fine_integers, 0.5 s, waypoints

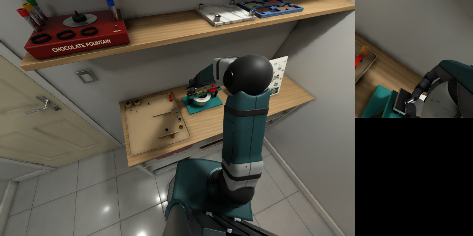R 626 188 156, 0 0 -100, 96 29 0, 3, tips 18 33 107, 18 57 108, 6 45 63. Base. Head 10 58. Camera 8 185 782, 52 9 -85, 17 -99 0
62579,18826,15556,18674,25263,-41,293,1786,3313,10690,1842,5747,10837,648,4466,6310,0,0,0,1703,10149

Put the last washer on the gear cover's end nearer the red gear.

62593,18812,15613,18758,25252,-19,1279,1786,2725,10694,1733,6640,10805,648,4237,7065,2,0,-1,1722,10150
